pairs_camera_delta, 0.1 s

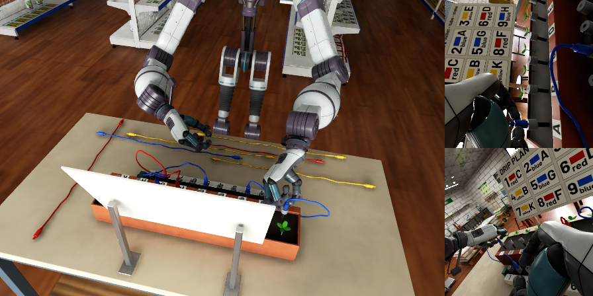R -38 -27 1058, 89 35 30, -2 68 -73, 9, tips 24 37 133, 26 79 135, 9 54 92. L 188 175 912, 26 97 2, 85 -24 47, 5, tips 24 -39 133, 27 -73 134, 9 -55 86. Base. Camera 861, 4 -75 -66

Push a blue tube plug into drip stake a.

R: position x=-49 y=-25 z=+9 rotation rx=+1.3 ry=-2.9 rz=+5.7 grip=-8 thumb thumb_x=+0 thumb_y=+4 thumb_z=-1 index index_x=+1 index_y=-4 index_z=-1 middle middle_x=+0 middle_y=+0 middle_z=-1 | L: position x=-2 y=-7 z=+1 rotation rx=+0.2 ry=+0.0 rz=-0.1 grip=+10 thumb thumb_x=+0 thumb_y=+5 thumb_z=+1 index index_x=-2 index_y=-10 index_z=+1 middle middle_x=+0 middle_y=+0 middle_z=+8 | base forward=+0 left=+0 turn_left=+0.0
